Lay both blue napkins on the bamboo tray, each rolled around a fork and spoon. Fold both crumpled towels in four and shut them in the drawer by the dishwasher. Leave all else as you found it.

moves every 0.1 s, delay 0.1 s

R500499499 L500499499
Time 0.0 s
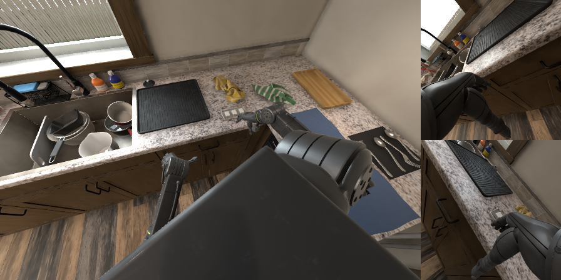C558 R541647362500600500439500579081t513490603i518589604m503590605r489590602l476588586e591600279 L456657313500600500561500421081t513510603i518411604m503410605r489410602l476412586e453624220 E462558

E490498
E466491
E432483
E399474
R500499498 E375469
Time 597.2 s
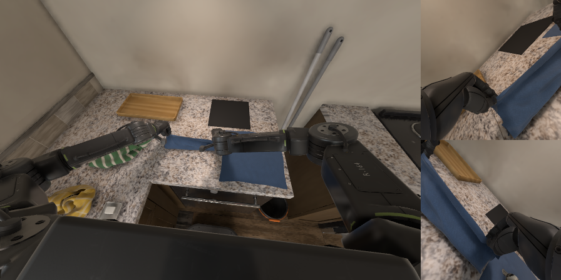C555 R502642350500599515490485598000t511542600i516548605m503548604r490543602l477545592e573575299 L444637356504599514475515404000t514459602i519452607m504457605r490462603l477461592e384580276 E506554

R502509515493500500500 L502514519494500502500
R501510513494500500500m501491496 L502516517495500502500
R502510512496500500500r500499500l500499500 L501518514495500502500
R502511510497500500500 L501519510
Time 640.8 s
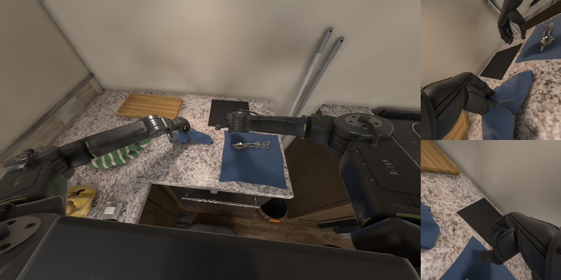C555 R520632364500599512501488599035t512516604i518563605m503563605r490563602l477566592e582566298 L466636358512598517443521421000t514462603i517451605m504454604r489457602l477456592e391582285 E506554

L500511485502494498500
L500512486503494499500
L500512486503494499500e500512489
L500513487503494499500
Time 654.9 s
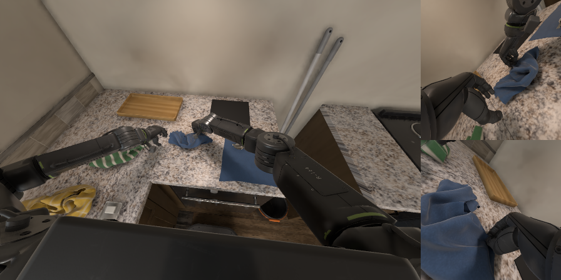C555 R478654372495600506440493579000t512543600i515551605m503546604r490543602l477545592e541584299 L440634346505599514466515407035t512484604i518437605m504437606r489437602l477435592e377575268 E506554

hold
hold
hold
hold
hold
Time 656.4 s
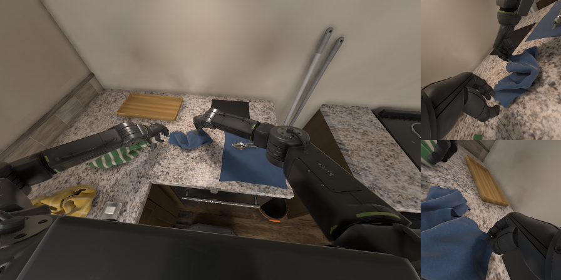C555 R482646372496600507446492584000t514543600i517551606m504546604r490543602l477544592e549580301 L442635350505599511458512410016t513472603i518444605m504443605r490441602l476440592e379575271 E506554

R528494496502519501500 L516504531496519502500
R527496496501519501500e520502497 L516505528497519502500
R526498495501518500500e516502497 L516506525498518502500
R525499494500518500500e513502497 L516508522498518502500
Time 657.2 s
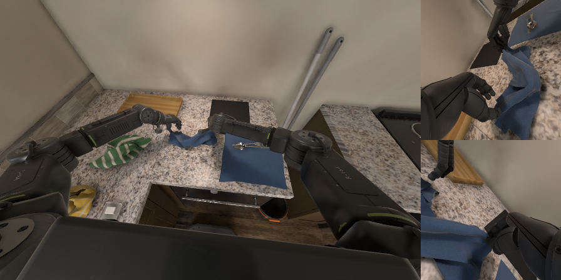C555 R498644369498599510485490598000t514543600i517551606m504546604r490543602l477544592e562582299 L452641367503600501425503434025t512479605i518442605m504441606r490441602l476440592e394579290 E506554

R512501495500509500500 L510506507500509502500
R507500496
L503501501
hold
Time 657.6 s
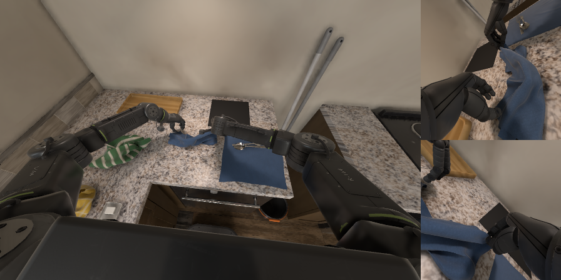C555 R502644368499599510495490599000t514543600i517551606m504546604r490543602l477544592e564584298 L455644370502600501418502442025t512479605i518442605m504441606r490441602l476440592e400581294 E506554

L501499499
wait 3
Lm500501500r500501500
L502501500
L502502502i500501500
L503504503
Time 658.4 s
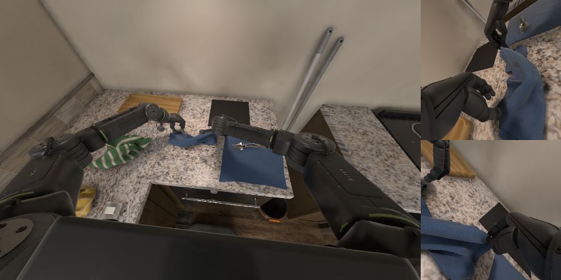C555 R502644368499599510495490599000t514543600i517551606m504546604r490543602l477544592e565584298 L455644370501600501418502442025t512479605i518442605m504442606r490441602l476440592e400581294 E506554

L504504503
L504505503
L503505502
L502505501
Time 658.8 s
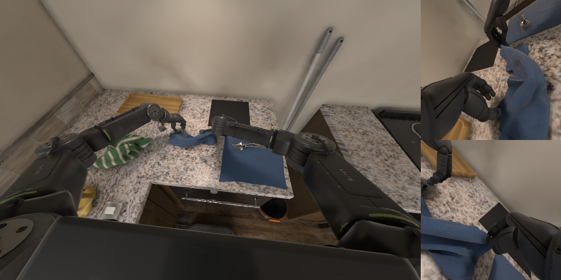C555 R502644368499599510495490599000t514543600i517551606m504546604r490543602l477544592e565584298 L456646371501600501418502442025t512479605i518443605m504442606r490442602l476440592e402582295 E506554

L502506500
L502506500
L501507499
L501506499
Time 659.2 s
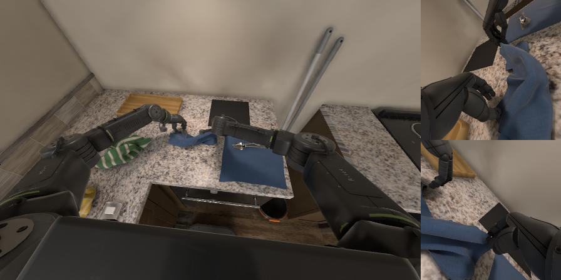C555 R502644368499599510495490599000t514543600i517551606m504546604r490543602l477544592e565584298 L456648372501600501418502442025t512479605i518443605m504442606r490442602l476440592e404583296 E506554

L501506499
L501506499
L501507499
L501507498
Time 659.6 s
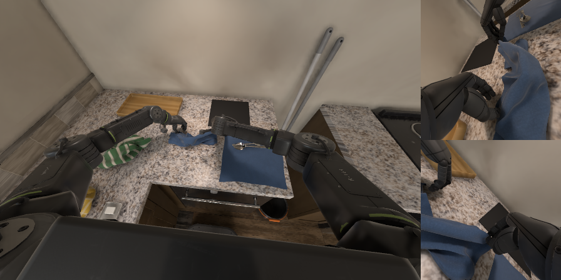C555 R502644368499599510495490599000t514543600i517551606m504546604r490543602l477544592e565584298 L456650372501600501418502442025t512479605i518443605m504442606r490442602l476440592e405585296 E506554

L501506498
L501505498
L501504499
hold
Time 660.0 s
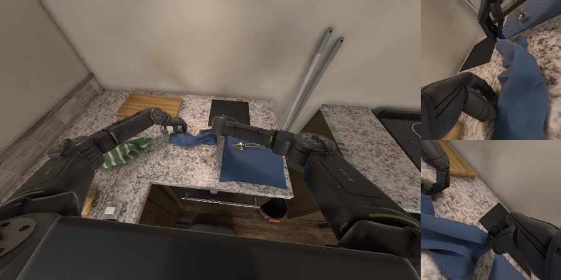C555 R502644368499599510495490599000t514543600i517551606m504546604r490543602l477544592e565584298 L456653372501600501418502442025t512479605i518443605m504442606r490442602l476440592e406586296 E506554

hold
hold
Lt501499500
L501500498t501499499
L501501498
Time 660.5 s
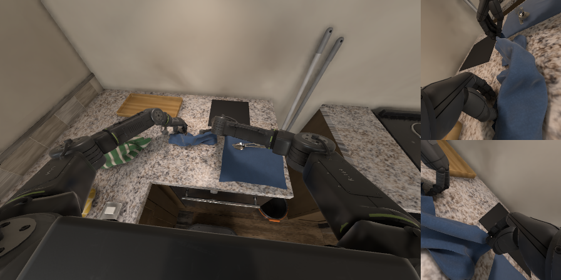C555 R502644368499599510495490599000t514543600i517551606m504546604r490543602l477544592e565584298 L456653372501600501419502442024t512479605i518443605m504442606r490442602l476440592e406586296 E506554

L501502498
hold
L501501499
L501502499
Lt501501501
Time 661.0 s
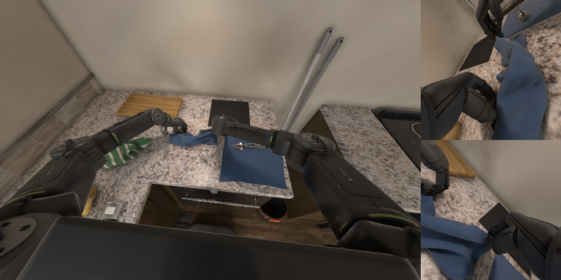C555 R502644368499599510495490599000t514543600i517551606m504546604r490543602l477544592e565584298 L456654372501600501419502442024t512478604i518443605m504442606r490442602l476440592e406586296 E506554

hold
hold
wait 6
L501503498501500499500t500499500i500501500m500501500r500504500l500504500
L500502498t501493499i500504499m500503499r500507500l500507500
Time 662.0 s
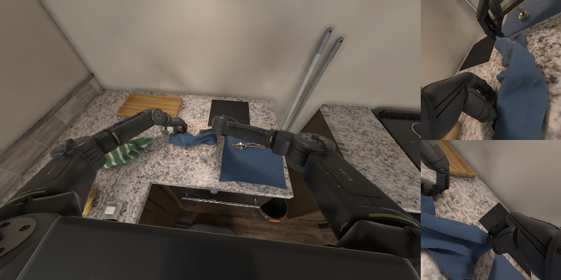C555 R502644368499599510495490599000t514543600i517551606m504546604r490543602l477544592e564584298 L456654373501600501419501442024t513479604i518443605m504442606r490442602l476440592e407586297 E506554

Lt500497500i500503500m500503500r500503500l500503500
Lt501491498i500505499m500503499r500504500l501504500
L501502499500500499500t500502500i500500501m500501500r500499500l501500500
L502502499501500498500t500498500i500501500m500501500r500502500l500502500
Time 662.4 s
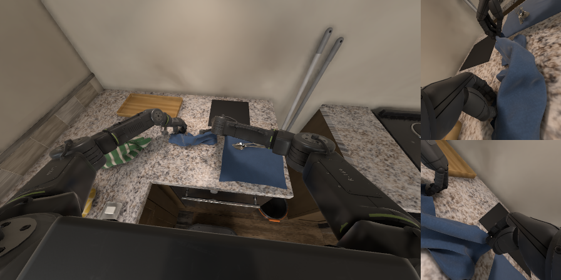C555 R502644368499599510495490599000t514543600i517551606m504546604r490543602l477544592e565584298 L456654373502600502419502442015t513473603i518447605m504445605r490447602l477445592e406587296 E506554

Lt501487496i500507498m500504499r500503500l500503500
L501502498t503474489i499515494m500508497r500504500l500504500
L500502498501500499500t504470485i499517493m500510496r500503500
L500500499501500498500t503480489i499513495m500508497r500503500l500503500
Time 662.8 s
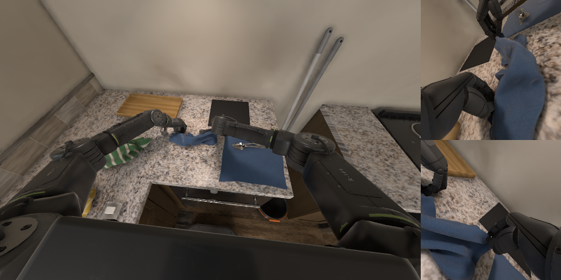C555 R502644368499599510495490599000t514543600i517551606m504546604r490543602l477544592e565584298 L456654372503600502419504442000t514459599i517454603m504451603r490450602l477449592e406587296 E506554

L500500498t503485492i500513495r500503500l500503500
L501501498501500498500i500514494m500505499r500503500l500503500
L501501498501500499500t500512507i501498502m500498503r500501500l501500500
L501501499501500499500t501507504i500499501m500497502r500502500l500501500
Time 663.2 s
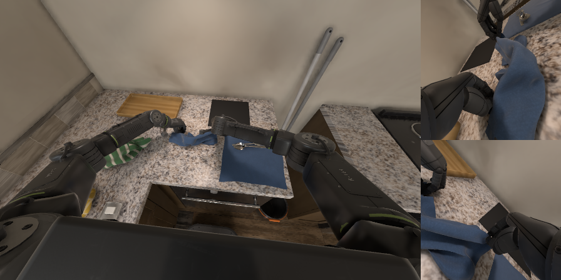C555 R502644368499599510495490599000t514543600i517551606m504546604r490543602l477544592e565584298 L456654372506600503419506442000t512457598i517454603m503454603r490453602l477452592e406588295 E506554

Lt501511505i501496501m500497502r500501500l500501500
L501502499t501501503i501502501m500503501r500505500l500505500
L501503499t500502503m500503501r500505500l500505500
Lt500500501m500504500r500505500l500506500
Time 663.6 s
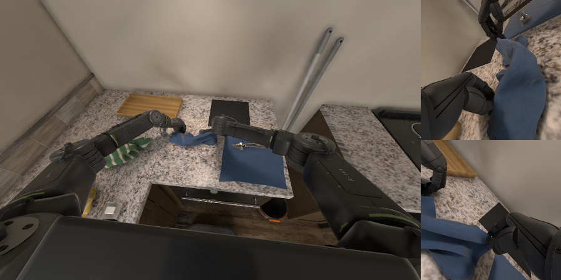C555 R502644368499599510495490599000t514543600i517551606m504546604r490543602l477544592e565584298 L456654373506600504419508442000t512462604i518452606m503454605r490456602l477454592e406588295 E506554

L501504499t500497500i500507499m500505500r500505500l500505500
L501503499m500506499r500503500
L501503499500500500500i499508498
Lt501493498
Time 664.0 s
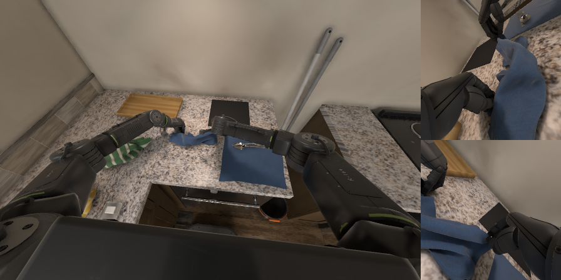C555 R502644368499599510495490599000t514543600i517551606m504546604r490543602l477544592e564584298 L456654373506600504419508442000t512462605i519455606m503458606r490462602l477460592e406588295 E506554

Lt503479490i498514494m501506496
Lt505467481i497520490m501509495
Lt506466479i496522489m501509495
L500502498m500509495
hold
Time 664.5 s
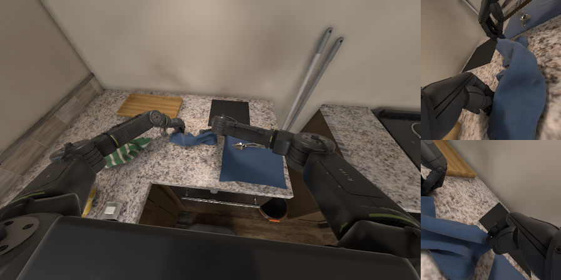C555 R502644368499599510495490599000t514543600i517551606m504546604r490543602l477544592e564584298 L456654373507600504419508442000t512455603i519460605m503460604r490462602l477460592e406588295 E506554

Lt506473482
Lm500508496
hold
Lt505472482
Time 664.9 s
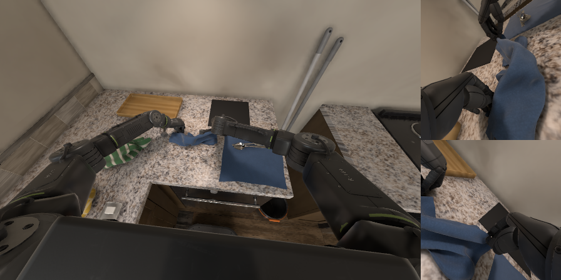C555 R502644368499599510495490599000t514543600i517551606m504546604r490543602l477544592e565584298 L456654373507600504419508442000t513454602i519460605m504463602r490462602l477460592e405588295 E506554

hold
hold
Li496519489m500505498
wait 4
Li497518490
hold
Lt506473482
Li497518490
hold
hold
hold
L500497499
L500492499
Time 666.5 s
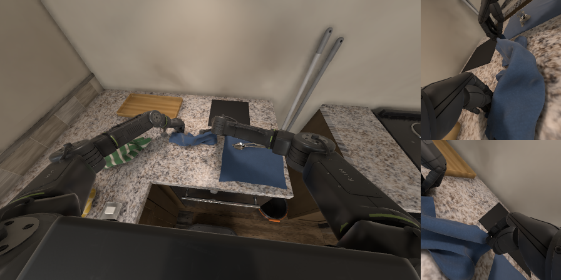C555 R502644368499599510495490599000t514543600i517551606m504546604r490543602l477544592e564584298 L456654373507600504419508442000t511452602i518461604m504465602r490462602l477460592e405588295 E506554

L499485498
L499480498
L497480497501498500500
R501498498 L495483497501495500500
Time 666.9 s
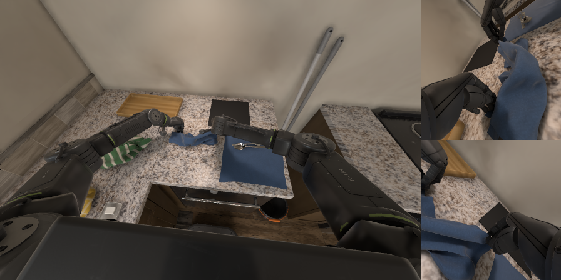C555 R502644368499599510495490599000t514543600i517551606m504546604r490543602l477544592e565584297 L456651372506600504419508442000t511452602i518461604m504465602r490462602l477460592e404586294 E506554

R501497497 L491486498501489500500
R501496497 L488489498500484500500
R500495496 L485490497501480499500t501511503i500497500m499493503r500496500l500496500
R500495496 L483491496501478499500t501511504m499492503
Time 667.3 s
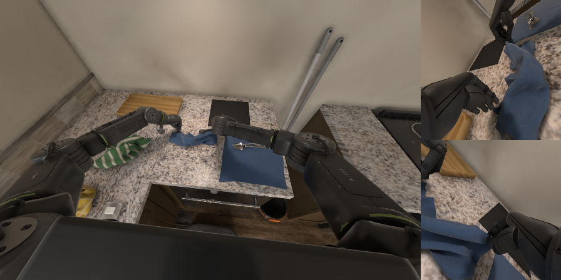C555 R502644367499599510495490599000t514543600i517551606m504546604r490543602l477544592e565583298 L453646372506600506425508434000t511452602i518461604m504465602r490462602l477460592e399584292 E506554

R500494495 L483490495501477499500t500511504i500498499
R500493494 L484490495501478499500t500505502i500501499m499493503
R500493492501500500500 L485490493502479499500t499510503i501499500m498493504
R499492489502500500500 L485490491503481499500
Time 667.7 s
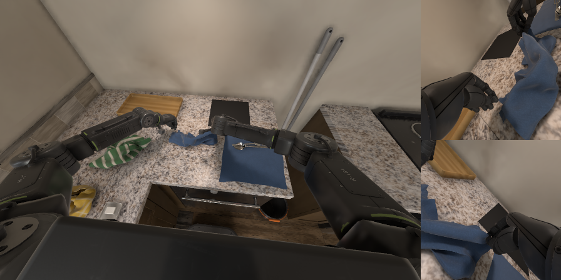C555 R502642366500599510495490599000t514543600i517551606m504546604r490543602l477544592e566583298 L447643371505600508444509418000t511453602i519459604m504465601r490458602l477457592e393582288 E506554

R498492486503500500500 L486489489503483499500
R498492485503500500500e505499500 L488489489503485498500i501499501
R499494487e505498500 L491491490503488499500t498510503
R500495490502500500500 L494494492502491499500
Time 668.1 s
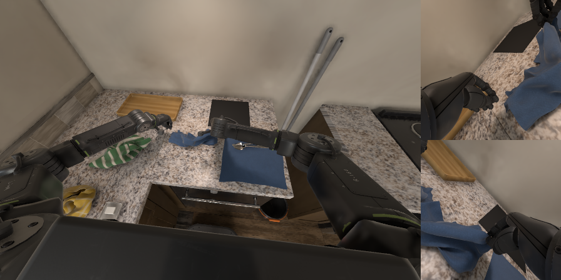C555 R501640363500599513495487599000t514543600i517551606m504546604r490543602l477544592e568583297 L442640368504599512462513408000t512454602i520459604m503464601r490458602l477456592e389581282 E506554

L497497495t497511503i501498501
Lt497511502
L500499499501499500500t497507501i501500500
hold
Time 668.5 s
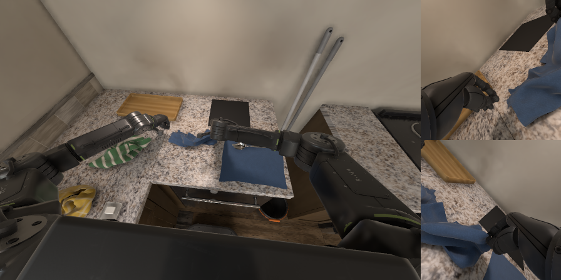C555 R501638361500599515495485599000t514543600i517551606m504546604r490543602l477544592e570582297 L440638367504599514470515406000t512454602i520458605m503464601r490458602l477456592e387582280 E506554

Lt497506501m499494503
hold
Lt496507502l500499500
L501500500499501500500t496511503i501496502m499491504r500497500l500497500
L503500502499502500500t496516503i502492502m498488504r500494500l500495500
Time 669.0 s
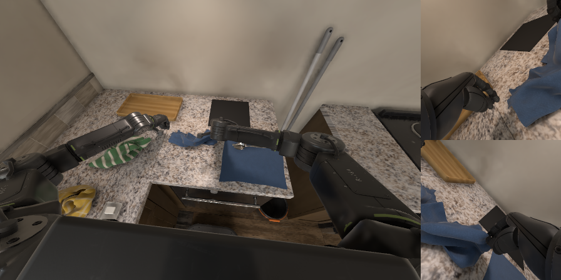C555 R501638361500599515495485599000t514543600i517551606m504546604r490543602l477544592e570582297 L440638367504599515470515406000t513455601i521460604m504464601r490458602l477456592e387582280 E506554

L504500504499504501500t496521503i501488501m498486503r500493500l500492500
L506500505499505501500t495518504i502491501m498488504l500495500
L508501506498506501500t496517502i500490500m499488502r500492500l500493500
L509503506497507501500t499506500i499496500m500494501r500496500e509496514
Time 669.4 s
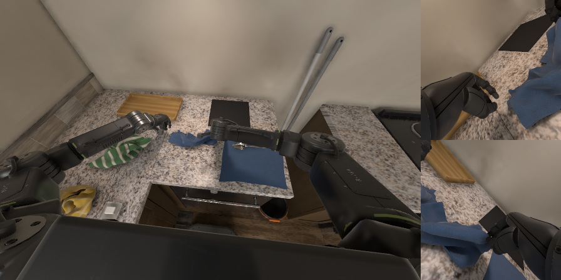C555 R501638361500599515495485599000t514543600i517551606m504546604r490543602l477544592e570582297 L441638368504599513467514407007t510470603i522450606m502453603r490451602l477449592e388581281 E506554

L511503507497508501500t501508500i499493500m500491501r500495500l500493500
L512504507497509502500t502504501i498496500m501495501r500496500
L514504507497510502500t502504501i498495500m501495501r500494500l500495500
L515506507496511502500i498498500
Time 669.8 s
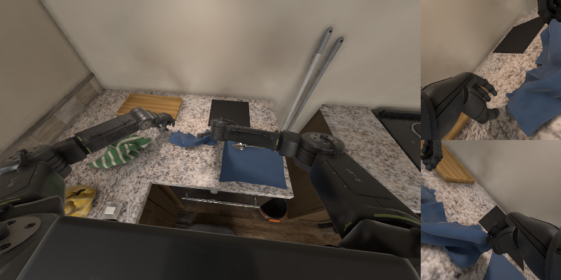C555 R501639361500599515495485599000t514543600i517551606m504546604r490543602l477544592e569582297 L444640371504599509459510410023t509479604i521443606m502444605r490445602l477442592e391581286 E506554

L518508506495511502500t501501500i498499500
L518510505495510503500t501500500
L516509504496508503500t501500500
L512506502498506502500t501500500
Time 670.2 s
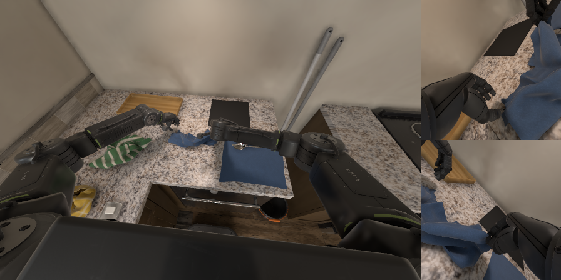C555 R501639361500599515495485599000t514543600i517551606m504546604r490543602l477544592e569582297 L449643373503600504448504415027t511481604i519441606m503441605r489441602l476440592e396581291 E506554

Lt502499500i499500500
R500499498
hold
hold
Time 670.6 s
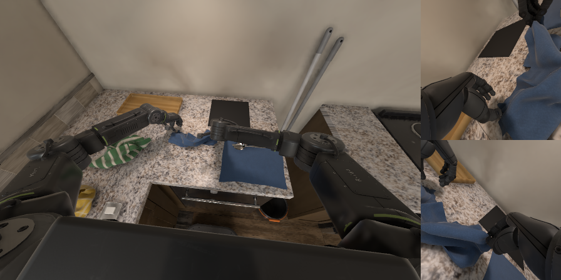C555 R501639361500599515495485599000t514543600i517551606m504546604r490543602l477544592e569582297 L452645374501600502443502418027t512480604i518441606m503441605r489441602l476440592e399582293 E506554

hold
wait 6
L502500499500498500500t500499500i500503500m501502500r500502500l500502500
L502500499500496500500t500496499i500503499r500506500l500506500
L503502499501493500500t501484496i500509498m500505499r500506500
